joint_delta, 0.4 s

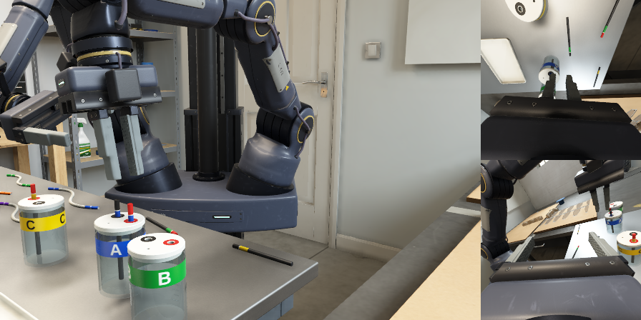R joints -11 23 -40 116 75 90 57, 419 -133 992, 22 97 -9, 91 -24 -34, 110. L joints -31 59 -2 40 -26 91 79, 600 -6 956, 9 15 -98, -74 67 3, 20. Torso joints 407. Camera 1102 178 1067, -98 -8 -19, -8 100 0

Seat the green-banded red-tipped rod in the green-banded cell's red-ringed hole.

L575461564541608538461500
